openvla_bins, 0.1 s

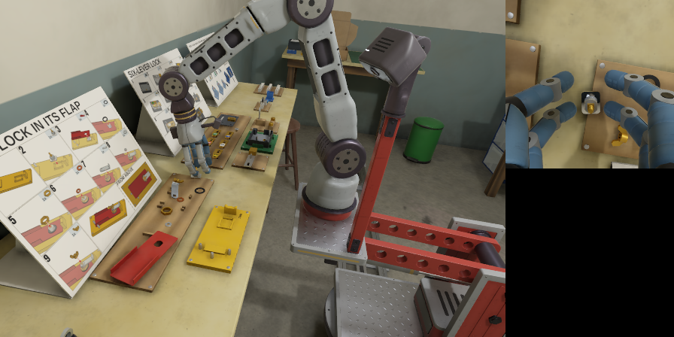R -150 -7 991, 20 85 49, 1 50 -87, 30, tips 18 -23 146, 18 23 146, -18 23 146, -18 -23 146. Base. Camera 539, 8 -87 -49

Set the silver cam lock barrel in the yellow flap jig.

128 130 130 128 128 128 60 128 128 128 128 128 128 128 128 128 128 128 128 128 128 128
